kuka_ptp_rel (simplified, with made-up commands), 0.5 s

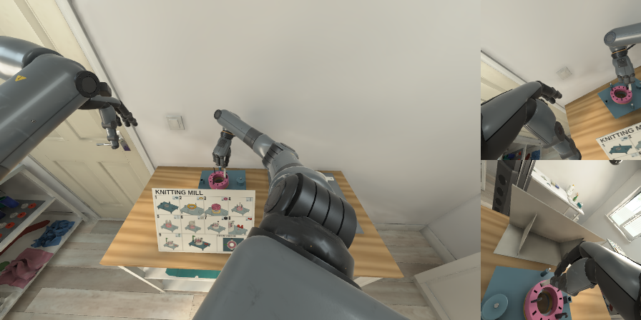R joints 23 59 -2 60 93 -105 -104, 477 -525 1024, 1 3 -100, -5 100 3, 0, tips 24 38 124, 24 54 122, 6 44 75, -13 41 67. L joints 94 8 -53 64 68 -74 23, 606 -232 1330, 0 1 -100, -65 76 0, 96, tips 17 13 122, 29 -106 123, 6 -107 125, -18 -107 121. Torso joints 826. Base. Head -58 42. Camera 97 -71 1587, 39 -63 -67, -85 -53 0

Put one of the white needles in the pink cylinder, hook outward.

R: PTP_REL {A1 3.09, A2 -3.00, A3 -2.89, A4 -6.75, A5 -3.01, A6 1.95, A7 -4.66}
L: PTP_REL {A1 -0.02, A2 -0.06, A3 0.03, A4 -0.49, A5 0.15, A6 0.17, A7 -0.40}
